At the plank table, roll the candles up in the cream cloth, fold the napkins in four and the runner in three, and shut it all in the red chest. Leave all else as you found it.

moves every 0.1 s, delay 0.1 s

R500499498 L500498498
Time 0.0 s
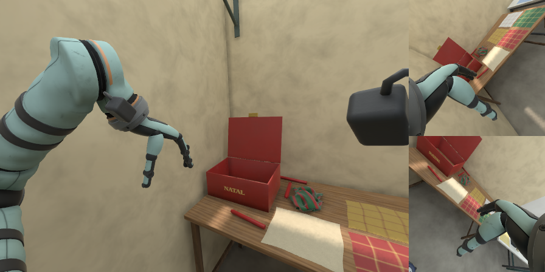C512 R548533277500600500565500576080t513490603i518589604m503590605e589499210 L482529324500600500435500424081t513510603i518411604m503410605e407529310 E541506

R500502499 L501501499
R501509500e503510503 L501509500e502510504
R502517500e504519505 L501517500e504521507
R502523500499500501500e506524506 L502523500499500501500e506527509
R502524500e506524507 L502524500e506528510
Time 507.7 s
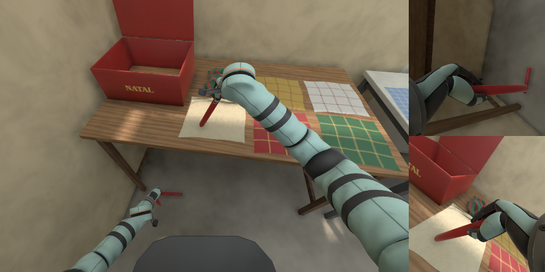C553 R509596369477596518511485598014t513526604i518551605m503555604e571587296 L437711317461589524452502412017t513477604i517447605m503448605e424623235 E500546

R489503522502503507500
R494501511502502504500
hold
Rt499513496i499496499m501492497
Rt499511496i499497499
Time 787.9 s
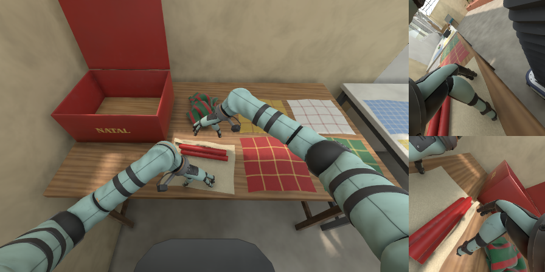C551 R503629358499600502401499514080t513490603i518589604m503590605e571583300 L495645312502600500400502501081t513511603i518412605m503411605e416611268 E500546

R488513502
R492516499501501500500
R496518497
R499519496
R500514497
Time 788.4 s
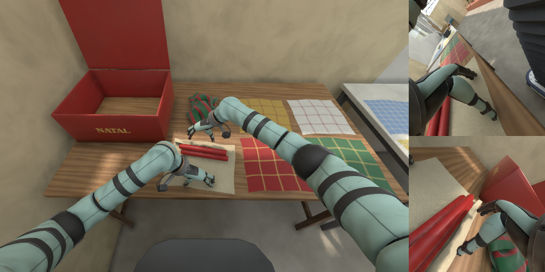C551 R498639358499600503401498516080t513490603i518589604m503590605e566587298 L495645312502600500400502501081t513510603i518412605m504410605e416611268 E500546

R500509497
hold
R501500499
hold
hold
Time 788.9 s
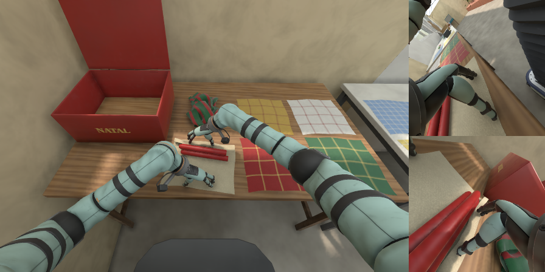C551 R498643358499600503401498516080t513490603i518589604m503590605e565588297 L495645312502600500400502501081t513511603i518412605m504410605e416611268 E500546

Lm501502500
hold
hold
hold
Lm501502501
R500499500
hold
hold
hold
R501498499 Lm501502502
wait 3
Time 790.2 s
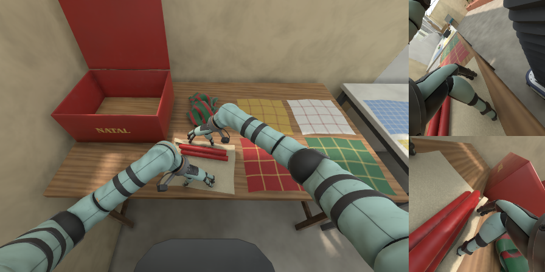C551 R498643358499600503401498516080t513490603i518589604m503590605e565588298 L495645312502600500400502501081t513511603i518412605m503410605e416611268 E500546

hold
hold
Lm501502500
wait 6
Lm502502501
hold
hold
hold
Lt500500499
hold
Lt499500500
Lt500500501
hold
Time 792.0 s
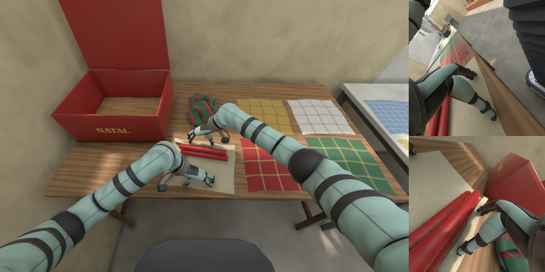C551 R498643358499600503401498516080t513490603i518589604m503590605e565588298 L495645312502600500400502501081t512510603i518412605m504410605e416611268 E500546

hold
hold
R500500498
R500502498
R501503499
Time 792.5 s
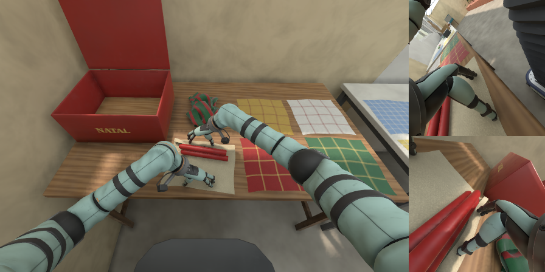C551 R498643358499600503401498516080t513490603i518589604m503590605e565589297 L495645312502600500400502501081t513511603i518412605m504410605e416611268 E500546

R501502499 Lt500499500
R500500499
hold
Lm501502502
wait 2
Lm501502501
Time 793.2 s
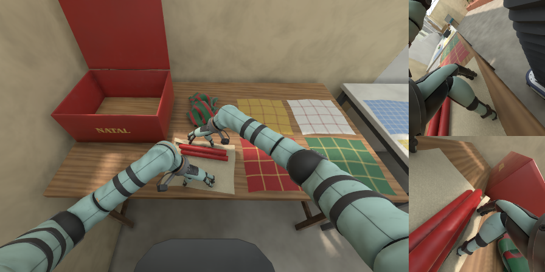C551 R498644358499600503401498516080t513490603i518589604m503590605e564589297 L495645312502600500400502501081t513510603i518412605m503410606e416611268 E500546

R501500499
hold
R500500499 Lm501502500
hold
R500500499
hold
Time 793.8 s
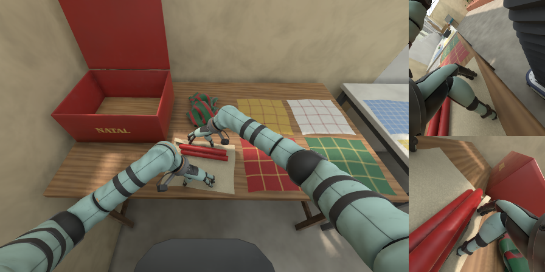C551 R498645358499600503401498516080t513489603i518589604m503590605e564589297 L495645312502600500400502501081t513510603i518412605m503410605e416611268 E500546

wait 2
R501500500
R501500501501500500500
R501500502502500500500 Lt501500500
R502500504502500500500t499501500
R502500505502500500500t498502500
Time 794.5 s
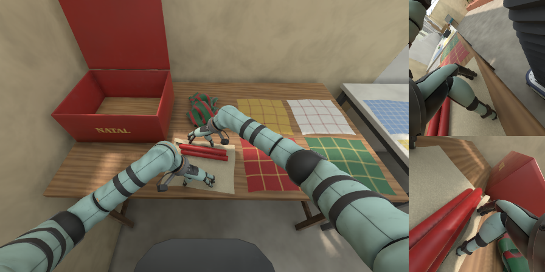C551 R498645359499600505401498516080t514489603i518589604m503590605e563589298 L495645312502600500400502501081t513510603i518412605m503410605e416611269 E500546

R502500505502500500500
R502499506503500500500t497503500 Lt500500499
R502499506503500500500t497503500
R502500506502500500500t498504501
R501499506503500500500t499504501 Lt500500501m502501501
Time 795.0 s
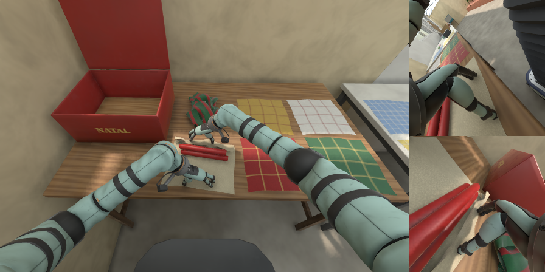C551 R499645363500600509401498516080t513492603i518589604m503590605e562588298 L495645312502600500400502501081t513510602i518412605m503410605e416611269 E500546

R501499504
Lt500499501
R500499500t499502500 Lt500499500
Lm502502501
Lt500501500
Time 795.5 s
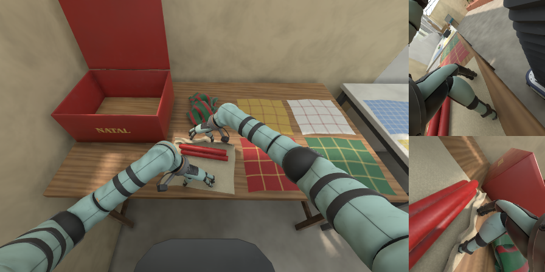C551 R499645364500599511401498516080t512494603i518589604m503590605e561587298 L495645312502600500400502501081t513510603i518412605m504410605e416611268 E500546

R501499499
Rt501501500
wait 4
Rt502500500 Lt500499500
Lm501502500
hold
